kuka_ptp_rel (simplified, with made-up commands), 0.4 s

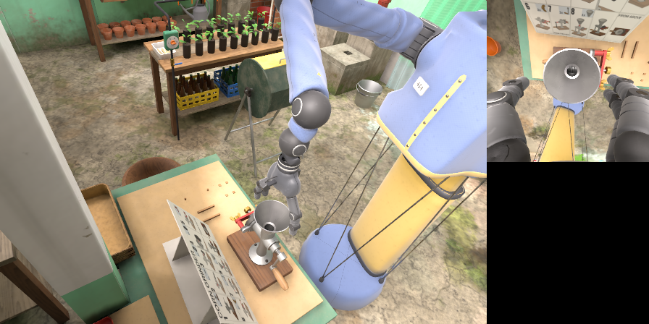R joints 107 3 -108 92 -67 14 -107, 739 199 1202, 3 9 -100, 29 -95 -8, 142, tips 0 -83 176, 15 82 178, -15 82 178. Torso joints 918. Base. Camera 1043 679 1964, -24 -65 -72, -96 25 9

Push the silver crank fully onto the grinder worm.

PTP_REL {A1 2.59, A2 2.00, A3 -0.32, A4 15.44, A5 2.72, A6 -18.05, A7 11.91}
